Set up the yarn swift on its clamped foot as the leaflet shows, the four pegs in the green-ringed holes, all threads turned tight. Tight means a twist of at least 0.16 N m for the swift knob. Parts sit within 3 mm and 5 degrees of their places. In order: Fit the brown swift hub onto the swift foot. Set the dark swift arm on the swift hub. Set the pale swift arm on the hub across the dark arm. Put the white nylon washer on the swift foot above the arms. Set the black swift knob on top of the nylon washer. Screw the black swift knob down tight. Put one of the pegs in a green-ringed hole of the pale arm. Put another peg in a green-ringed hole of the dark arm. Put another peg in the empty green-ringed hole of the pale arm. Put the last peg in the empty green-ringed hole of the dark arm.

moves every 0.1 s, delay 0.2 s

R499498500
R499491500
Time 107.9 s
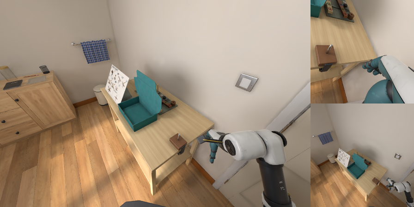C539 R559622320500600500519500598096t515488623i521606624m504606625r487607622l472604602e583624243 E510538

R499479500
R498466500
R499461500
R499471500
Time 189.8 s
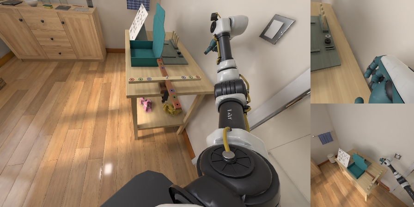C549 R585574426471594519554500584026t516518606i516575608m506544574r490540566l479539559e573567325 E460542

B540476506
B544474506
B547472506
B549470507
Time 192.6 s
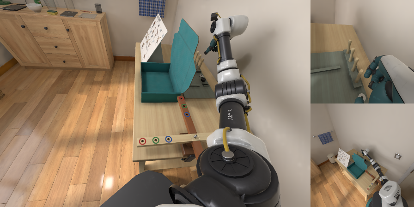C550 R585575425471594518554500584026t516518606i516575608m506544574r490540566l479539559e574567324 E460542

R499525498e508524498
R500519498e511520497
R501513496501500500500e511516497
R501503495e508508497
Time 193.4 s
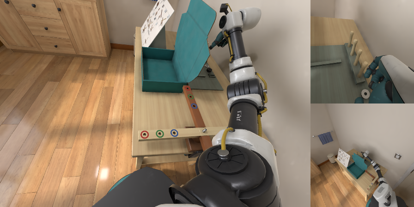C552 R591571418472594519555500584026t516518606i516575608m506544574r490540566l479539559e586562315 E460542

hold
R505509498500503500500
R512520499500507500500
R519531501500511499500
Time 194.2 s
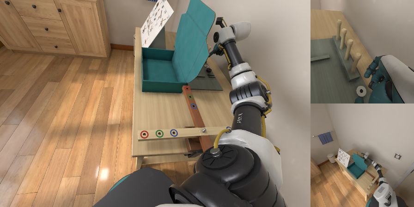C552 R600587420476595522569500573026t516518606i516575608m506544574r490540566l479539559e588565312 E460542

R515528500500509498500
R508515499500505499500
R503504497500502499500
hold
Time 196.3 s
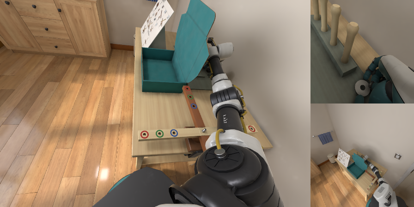C552 R606608424480595524578500563019t517523606i517570608m506544574r490540566l479539559e578576317 E460542

Rt500504500i500495500
Rt500504500i500495500
Rt500501499i500498499m500500499
Rt500503498i501496497m500500497r500500497l500500498
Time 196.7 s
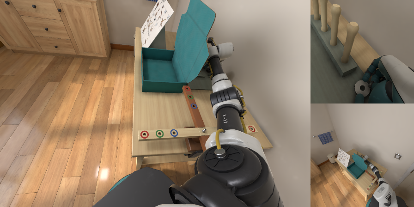C552 R606608424480595524578500563015t517525607i517565608m506544574r490540566l479539559e578576317 E460542

Rl501500497
Rt500501499i501497499m500500497r500500497
Rm500500497r500500497l501500497
Ri500497499m500500497
Rm500500497r500501498l500501499
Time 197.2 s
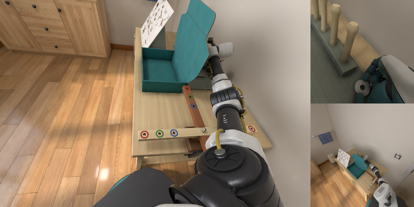C552 R606608424480595524578500563015t517525606i518566608m506544571r490540563l479539557e578576317 E460542

Rm500500499
R499496497l500501500
R499493497
R498485496501499500500
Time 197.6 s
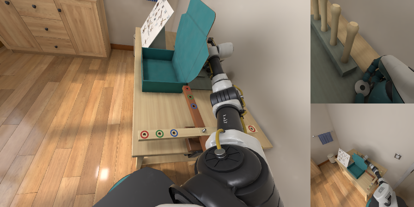C552 R606608424480595524578500563015t517525606i517565608m506544568r490541560l479540555e578576317 E460542

R495474495501497500500
R489464492500495500500
R482457490500491500500
R478453489500489500500
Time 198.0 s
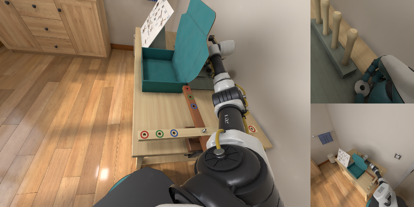C552 R604602423480595524576500565015t517525606i517565608m506544568r490541560l479540555e581573316 E460542

R477452488500488500500
R477452488500488501500
R477451488500488500500
R477452488500488500500t500503499i501496498m500500499l500500499
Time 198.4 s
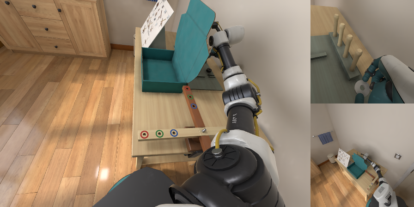C552 R595584420477595520566500576015t517525606i517565608m506544568r490541560l479540555e587565314 E460542

R476452489500488500500t499502500i500497499
R478456490500489500500
R481462491500490500500
R487473492500493500500i501496499m500500501l500500501
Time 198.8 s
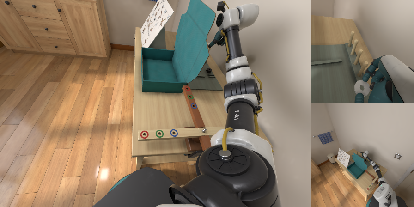C552 R586565416474595516552500585014t517525607i517566608m506544567r490541560l478540554e579563320 E460542

R494486495
hold
hold
hold
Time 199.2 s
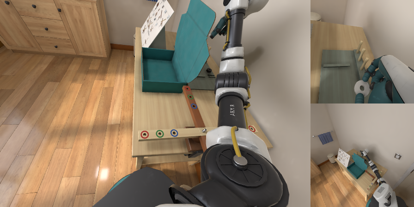C552 R582556415473595514545500589014t517525607i518565608m506544568r490541560l478540555e573561323 E460542

hold
B498501500
B493505499
B486511497
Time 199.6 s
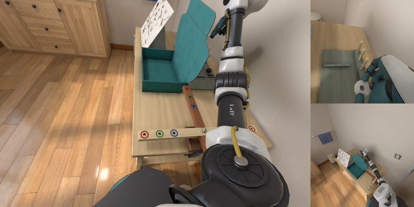C552 R582556414473595514545500589014t517525607i518565608m506544568r490541560l478540555e574561323 E460542

B478517496
B471523495
B465528493
B459532492
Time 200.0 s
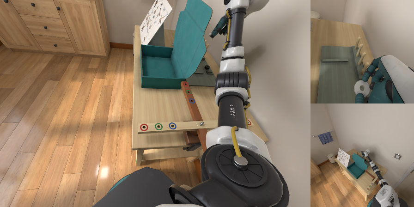C553 R582556414473595514545500589014t517525607i518565608m506544568r490541560l478540555e574561322 E460542

B454535491
B450539490
B448541490
B446542490
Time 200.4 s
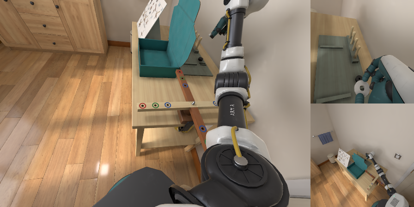C552 R582556414473595514545500589014t517525607i518565608m506544568r490541560l478540555e574561322 E460542

B445543490
B446542490
B449540490
B450539490
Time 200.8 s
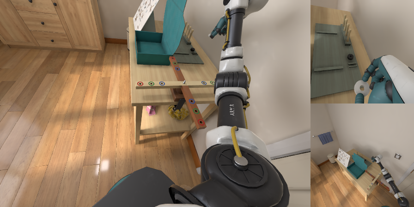C552 R582556415473595514545499589014t517525607i518565608m506544568r490541560l478540555e573561324 E460542

B454536491
Rt501501498i500497499 B459532492
B465527493
B471523495
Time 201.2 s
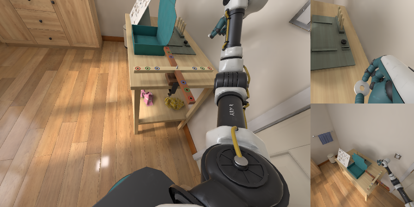C552 R582556415473595514545499589014t517525607i518566608m506544568r490541560l478540555e573561324 E460542

B478518496
B486511497
B493505498
hold
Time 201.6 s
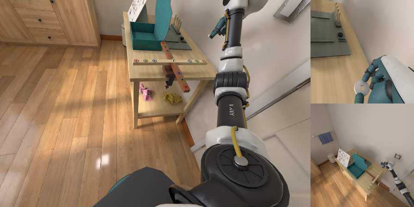C552 R582556415473595515545499589015t518525606i517566608m506544568r490541560l478540555e573561325 E460542

hold
hold
R499496496500499500500
hold
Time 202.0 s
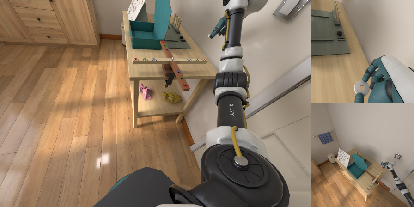C552 R582557415473595514545500589015t518525606i517566608m506544568r490541560l478540555e573561323 E460542

hold
hold
hold
hold
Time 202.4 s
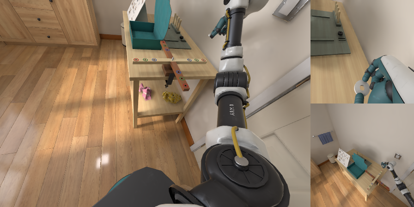C552 R582556415473595514545500589015t518525606i517566608m506544568r490541560l478540555e573561323 E460542

hold
R489505495
R478513493
R467519491
R461522489
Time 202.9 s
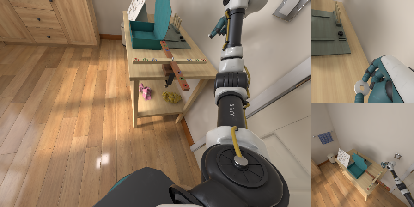C552 R579558414473595514545500589015t518525606i517566608m506544568r490541560l478540555e577564321 E460542

R457524487500500501500
R457524485t499502499i501496498
R457523484i501495498m500500499l501500499
R458522483500500501500t499503499m500500498r500501499
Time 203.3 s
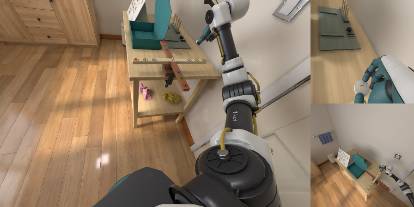C552 R563568410473595514545500589015t518525606i517566608m506544568r490541560l478540555e587565314 E460542

R457522482t499502499r500501498l500501498
R459521482500501501500i500496498l500500499
R464518484t499501499
R471515486m500500501r500500501l501500501
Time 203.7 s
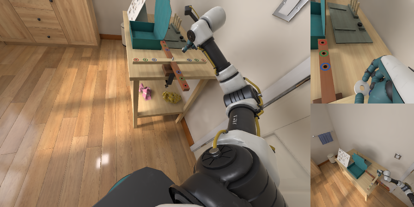C552 R546578404472595514545500589014t517525607i518566608m506544566r490542559l478541553e584573313 E460542

R483508491
Rr500499502l500500501
hold
hold
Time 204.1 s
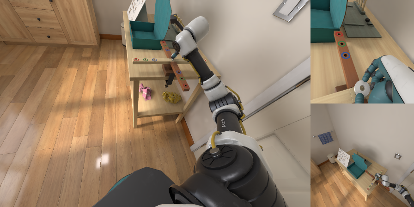C552 R536583400472595515546500589015t517525607i517565608m506544567r490542559l479541554e578582314 E460542

hold
hold
R499498500
hold
hold
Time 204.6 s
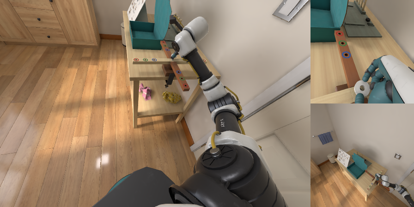C552 R536583400472595514546500589015t517525607i517565608m506544567r490541560l478541554e578582314 E460542

R501498499501500500500
hold
hold
R500499498497500502500
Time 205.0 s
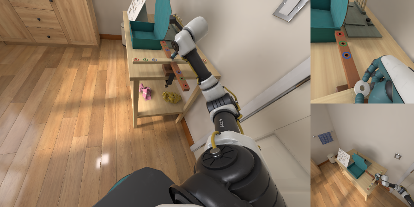C552 R536583400472595515546500589015t517525607i517565608m506544567r490541560l478541554e578582314 E460542

R500501497495499504500
R500504497496499503500
R500506498498500502500
R499507498
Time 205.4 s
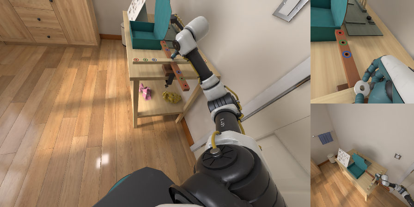C552 R536584400469594511545505589015t517525607i517565608m506544567r490541560l478541554e580580314 E460542

R500507499
R500506498
R500504499
hold
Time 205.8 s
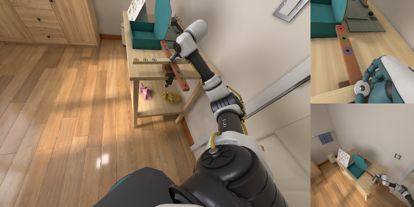C552 R536588400468594510545507589015t517525607i517565608m506544567r490541560l478541554e581580313 E460542

R500500499
hold
R500498498
Ri501497499m500500501
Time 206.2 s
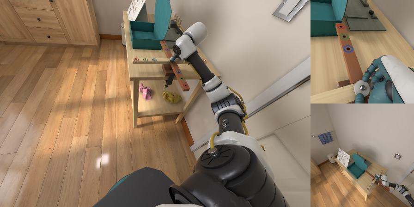C552 R536589400468594510545507589015t517525607i517565608m506544567r490541560l478541554e581580313 E460542

Rt500501499i500498500
Rt500499500i500499500m500500499
Rt500498500i500502500m500500499
Rt499495501i499505500
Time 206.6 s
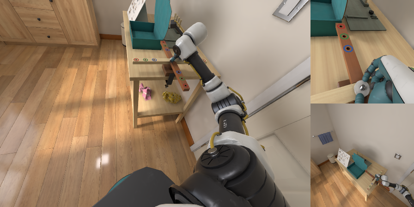C552 R536589400468594510545507589015t517525607i517565608m506544568r490541560l478541554e582580313 E460542

Rt499493500i499510499m500500502r500500501l500500501
Rt499495499m500500504r500500502l500499503
Rt500498499m500500505l501498503
Ri500501500m500500504r500500502l501499503
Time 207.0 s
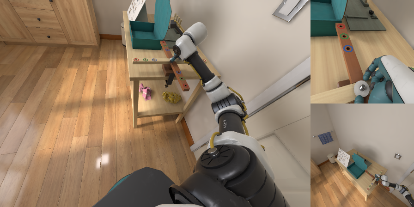C552 R536589400468594510545507589024t516519607i517573608m506544568r490541561l478540555e582580313 E460542

R500494498m500500503r500500502
R500487498l500500502
R500481499m500500501r500500502
R500479499
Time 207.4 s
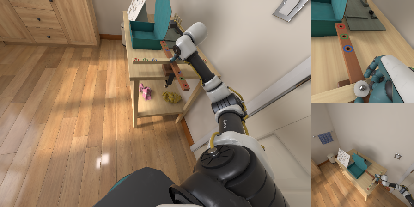C552 R536588400468594510545507589027t516518607i516575607m506544573r490541564l479539558e581580313 E460542

R500483499r500499501
Rr500499501
hold
hold
